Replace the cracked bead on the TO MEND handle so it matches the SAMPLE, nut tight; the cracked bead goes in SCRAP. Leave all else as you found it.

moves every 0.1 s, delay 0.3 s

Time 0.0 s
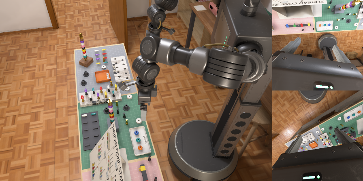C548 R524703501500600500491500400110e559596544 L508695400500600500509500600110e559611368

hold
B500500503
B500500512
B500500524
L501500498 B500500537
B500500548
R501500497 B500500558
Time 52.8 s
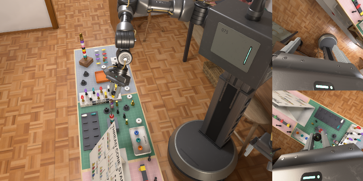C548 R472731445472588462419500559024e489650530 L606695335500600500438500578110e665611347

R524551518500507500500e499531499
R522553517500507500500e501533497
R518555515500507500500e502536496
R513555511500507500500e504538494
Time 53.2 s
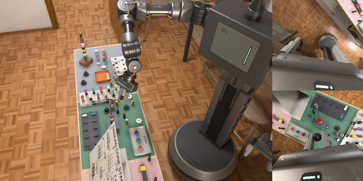C548 R482752454469588465426500567024e488664531 L606695335500600500438500578110e665611347

R509556508500506500500e506539492
R505550504500506500500
R502542502499505500500
R501531501
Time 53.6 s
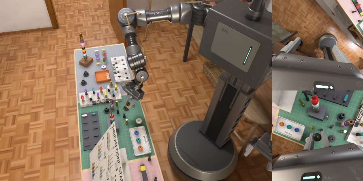C548 R489773459466589469432500573024e490678529 L606695335500600500438500578110e665611347

R500521501
R500511500
R500506500500500500513
hold
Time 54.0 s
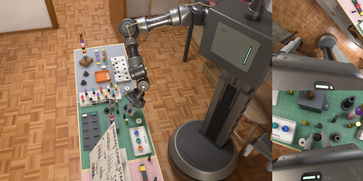C548 R490788460464588470436500577024e492686527 L606695335500600500438500578110e665611347

hold
hold
R500500500
hold
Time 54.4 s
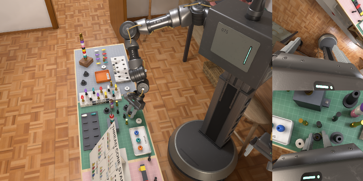C548 R490791460464588470436500577036e492689527 L606695335500600500438500578110e665611347

hold
R500490500500500501500
R498478499499498502500
R492464498496495505500
R486458497494491506500e495475525
R476461493493490507500e496476525
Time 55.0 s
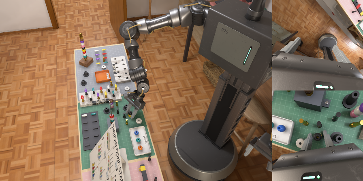C548 R489787459463588469436500577037e492687528 L605695335500600500438500578110e665611347

R467468486492489508500e498483522
R460480474491489508500e500495509
R460489465491488508500e500502498
R466497463491489507500e500506487
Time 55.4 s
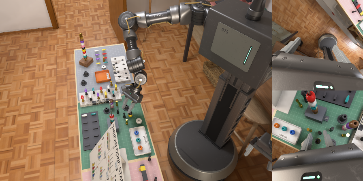C548 R481773457460581457427500568037e490678536 L606695335500600500438500578110e665611347

R474501467493491505500e501510485
R483503476495495503500
R490502484
R495502493
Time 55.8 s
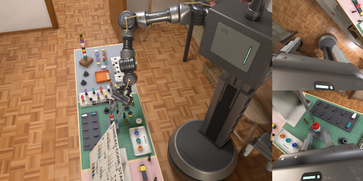C548 R468770444460572443418500557037e490680534 L606695335500600500438500578110e665611347

hold
hold
R501500500500500500463
hold
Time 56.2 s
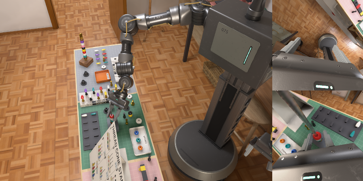C548 R465771440460571441417500556037e490682531 L606695335500600500438500578110e665611347

hold
hold
hold
hold
hold
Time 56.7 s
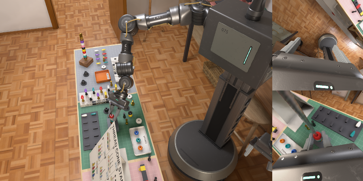C548 R465771440460571441417500556025e490682531 L606695335500600500438500578110e665611347

hold
R500490501
R500478501
R499462500
R500453499
R500445500e496462511
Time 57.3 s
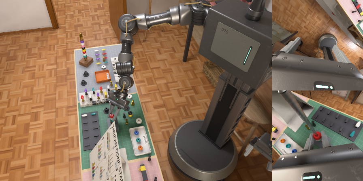C548 R465768440460571441417500556024e490680532 L605695335500600500438500578110e665611347

R500442500
R500440500
R500443499
R500451500
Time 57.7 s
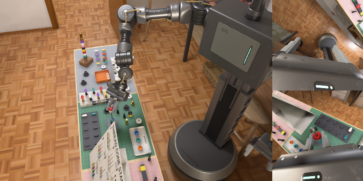C548 R465748440460570441417500556024e489667536 L606695335500600500438500578110e665611347

R500461499
R503473496
R505484491500501500500
R510501486
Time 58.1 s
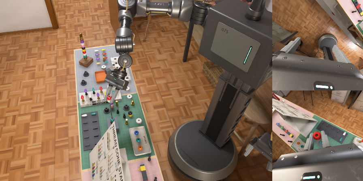C548 R465730440460570441417500556024e489658539 L606695335500600500438500578110e665611347

R514515481501502500500e498503472
R519529475500503500500e498512464
R521537471500504500500
R522544471500505500500
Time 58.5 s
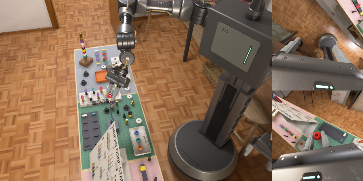C548 R468726436460571442418500557024e489654537 L606695335500600500438500578110e665611347

R520547474500505500500
R517551479500504500500
R512554485500504500500e507537471
R507556491500504500500e508536477
